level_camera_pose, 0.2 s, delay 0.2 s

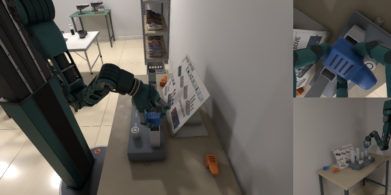R 6 456 445, 28 96 7, -96 28 0, 42, tips 0 -28 152, 25 15 152, -26 15 152. Base. Camera 689, -3 62 78, 100 6 0
R501614361528596507404528500042t500500500i500500500m500500500 B500500500

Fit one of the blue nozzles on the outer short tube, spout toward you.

R501620361524597508403524500027t500508497i483495494m517495494
